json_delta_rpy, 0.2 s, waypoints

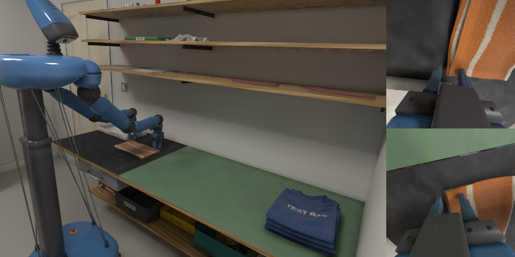R 652 -138 36, -5 -1 -100, -100 1 5, 42. L 654 157 36, -5 0 -100, -100 1 5, 41. Base. Camera -628 -1416 758, 77 57 -30, 60 -80 4

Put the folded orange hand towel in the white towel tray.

{"right": {"position": {"x": 4.5, "y": -0.6, "z": 0.5}, "rotation": {"roll": 0.4, "pitch": 0.7, "yaw": 0.0}, "grip": 0.48}, "left": {"position": {"x": 5.1, "y": 0.1, "z": 0.8}, "rotation": {"roll": 0.1, "pitch": 0.6, "yaw": 0.0}, "grip": 0.47}, "base": {"forward": -0.1, "left": 0.0, "turn_left": 0.0}}
